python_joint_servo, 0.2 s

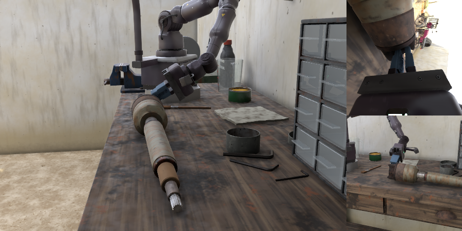R joints 17 71 -43 96 -23 44 31, 142 -401 975, -74 -45 -50, -38 -34 86, 9. Camera 626 -1290 1169, -42 87 -25, 90 43 -2
arm.servo_j([0.293, 1.241, -0.759, 1.675, -0.402, 0.768, 0.542])
arm.gripper.move(0.009)

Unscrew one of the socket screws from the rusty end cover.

arm.servo_j([0.321, 1.196, -0.736, 1.695, -0.392, 0.736, 0.509])
arm.gripper.move(0.019)
